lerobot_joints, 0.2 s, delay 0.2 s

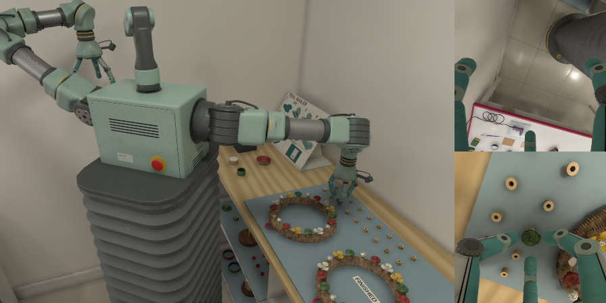R joints 76 66 -109 70 -102 68 37, 450 -557 882, 0 0 -100, -61 80 0, 36, tips 0 -26 146, 23 13 147, -23 13 146. L joints 17 123 8 122 -87 115 -97, 264 398 1318, 0 0 -100, 0 -100 0, 142, tips 0 82 147, 71 -41 147, -71 -41 147. Torso joints 489. Base. Camera -695 -488 1657, 83 30 -48, 34 -94 -1
{"right_j1.pos": 76.5, "right_j2.pos": 65.9, "right_j3.pos": -109.5, "right_j4.pos": 69.5, "right_j5.pos": -102.4, "right_j6.pos": 68.3, "right_j7.pos": 36.7, "right_grip.pos": 26, "right_thumb_x.pos": 0.0, "right_thumb_y.pos": -26.0, "right_thumb_z.pos": 146.5, "right_index_x.pos": 22.8, "right_index_y.pos": 13.0, "right_index_z.pos": 146.9, "right_middle_x.pos": -22.6, "right_middle_y.pos": 13.4, "right_middle_z.pos": 146.5, "left_j1.pos": 16.5, "left_j2.pos": 123.0, "left_j3.pos": 8.5, "left_j4.pos": 121.7, "left_j5.pos": -87.0, "left_j6.pos": 114.8, "left_j7.pos": -97.3, "left_grip.pos": 100, "left_thumb_x.pos": 0.0, "left_thumb_y.pos": 82.0, "left_thumb_z.pos": 146.6, "left_index_x.pos": 71.1, "left_index_y.pos": -41.0, "left_index_z.pos": 146.5, "left_middle_x.pos": -71.1, "left_middle_y.pos": -41.0, "left_middle_z.pos": 146.5, "t1.pos": 489.2, "forward.pos": 0.0, "left.pos": 0.0, "turn_left.pos": 0.0}

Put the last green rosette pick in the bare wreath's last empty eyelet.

{"right_j1.pos": 76.1, "right_j2.pos": 65.8, "right_j3.pos": -109.4, "right_j4.pos": 69.2, "right_j5.pos": -102.2, "right_j6.pos": 67.9, "right_j7.pos": 36.5, "right_grip.pos": 26, "right_thumb_x.pos": 0.0, "right_thumb_y.pos": -25.5, "right_thumb_z.pos": 146.4, "right_index_x.pos": 22.5, "right_index_y.pos": 12.5, "right_index_z.pos": 146.8, "right_middle_x.pos": -22.3, "right_middle_y.pos": 12.7, "right_middle_z.pos": 146.4, "left_j1.pos": 16.4, "left_j2.pos": 123.0, "left_j3.pos": 8.5, "left_j4.pos": 121.7, "left_j5.pos": -87.0, "left_j6.pos": 114.8, "left_j7.pos": -97.3, "left_grip.pos": 100, "left_thumb_x.pos": 0.0, "left_thumb_y.pos": 82.0, "left_thumb_z.pos": 146.6, "left_index_x.pos": 71.1, "left_index_y.pos": -41.0, "left_index_z.pos": 146.5, "left_middle_x.pos": -71.1, "left_middle_y.pos": -41.0, "left_middle_z.pos": 146.5, "t1.pos": 489.2, "forward.pos": -0.1, "left.pos": -0.1, "turn_left.pos": 0.0}
